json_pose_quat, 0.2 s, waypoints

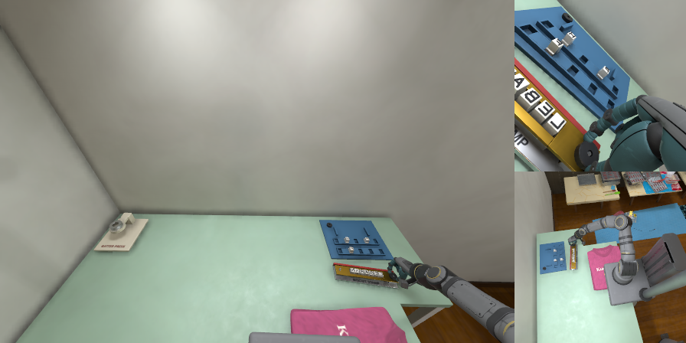R 386 -353 844, 0 0 -100, 99 -12 0, 7, tips 3 24 105, 23 50 106, 6 38 58. Base. Camera 27 160 1576, 81 3 -58, 3 -100 0
{"arm": {"position": [0.386, -0.353, 0.844], "rotation": [0.001, 0.748, 0.664, 0.000], "gripper": 0.007, "thumb": [0.003, 0.024, 0.105], "index": [0.023, 0.050, 0.106], "middle": [0.006, 0.038, 0.058]}, "base": [0.000, 0.000, 0.000]}

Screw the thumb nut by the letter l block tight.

{"arm": {"gripper": 0.000, "thumb": [0.014, 0.033, 0.102], "index": [0.017, 0.040, 0.101]}}
